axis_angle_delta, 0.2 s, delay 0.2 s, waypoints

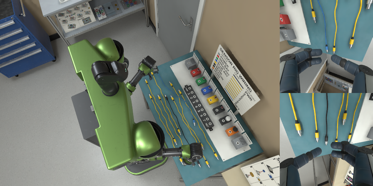R 317 -343 954, 32 -11 -94, 95 11 30, 21, tips 0 -19 129, 12 18 130, -12 18 130. L 332 365 988, 41 12 -90, -91 15 -40, 20, tips 0 19 129, 12 -18 130, -12 -18 130. Base. Camera 85 -379 2434, 6 40 -92, 92 -38 -11

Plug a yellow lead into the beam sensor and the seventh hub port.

right position: -4.1 3.0 -5.6; rotation: 0.30 0.81 -0.50 8.7; gripper: 2.1; thumb: 0.0 0.0 0.0; index: 0.0 0.0 0.0; middle: 0.0 0.0 0.0
left position: 0.2 -9.8 -3.0; rotation: -0.56 -0.26 0.79 8.5; gripper: 2.1; thumb: 0.0 0.1 0.0; index: 0.0 0.0 0.0; middle: 0.0 0.0 0.0
base: 0.0 0.0 0.0
